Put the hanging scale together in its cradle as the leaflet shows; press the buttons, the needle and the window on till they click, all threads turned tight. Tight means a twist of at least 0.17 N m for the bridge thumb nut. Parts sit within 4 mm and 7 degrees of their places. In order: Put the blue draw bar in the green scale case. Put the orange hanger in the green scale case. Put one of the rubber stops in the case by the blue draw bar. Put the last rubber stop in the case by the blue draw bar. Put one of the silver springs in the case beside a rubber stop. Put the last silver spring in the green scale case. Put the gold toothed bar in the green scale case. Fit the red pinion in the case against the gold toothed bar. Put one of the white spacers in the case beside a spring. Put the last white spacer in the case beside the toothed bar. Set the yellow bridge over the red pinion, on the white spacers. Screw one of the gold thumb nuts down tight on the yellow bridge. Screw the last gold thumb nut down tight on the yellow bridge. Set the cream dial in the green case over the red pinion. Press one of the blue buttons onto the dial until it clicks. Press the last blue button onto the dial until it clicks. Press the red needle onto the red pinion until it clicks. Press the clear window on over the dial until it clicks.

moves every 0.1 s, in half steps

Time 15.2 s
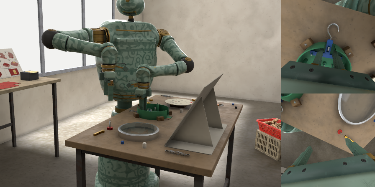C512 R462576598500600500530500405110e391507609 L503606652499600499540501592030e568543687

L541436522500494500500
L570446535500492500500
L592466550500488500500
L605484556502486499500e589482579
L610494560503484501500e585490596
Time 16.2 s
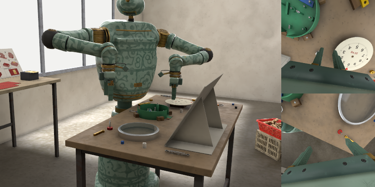C512 R462576598500600500530500405110e391507609 L552593677499600499518501598030e604531728

L612500559500484500500
L609500558500486500500
L609500558502486499500
L609500558502484499500
L609500558500484500500
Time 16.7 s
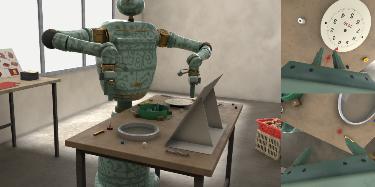C512 R462576598500600500530500405110e391507609 L579594691499600500506500600030e607522759

L609500558500486500500
L608500557501486497500
L604502554501486497500
L592510550500488500500
L578524542500490500500
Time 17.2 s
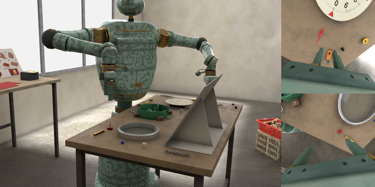C512 R462576598500600500530500405110e391507609 L610595707499600500492500600030e603515776

L555536530500492500500
L532544518501494497500
L514540508
L504528502
L500516500500500500500
